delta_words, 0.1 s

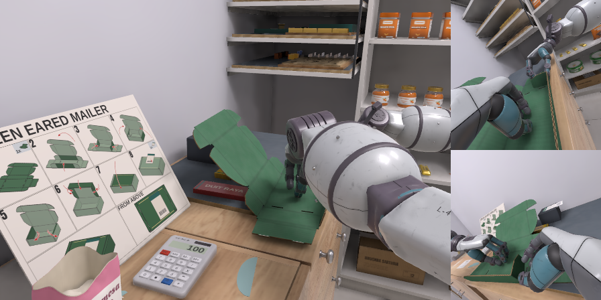R 285 366 997, -31 48 -83, -95 -5 32, 22, tips 21 37 153, 30 79 154, 5 79 153. L 184 382 869, -2 97 26, 2 26 -96, 11, tips 21 -43 153, 30 -74 155, 6 -74 154. Base. Camera 422, 0 31 95, 100 -1 0

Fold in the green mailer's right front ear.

R left 25 up 1 away 41 tipright 3 open 1t500499500i500500500m500500500 L down 14 near 3 tipaway 0 open 26t498526503i500499500m500500500 B500500500
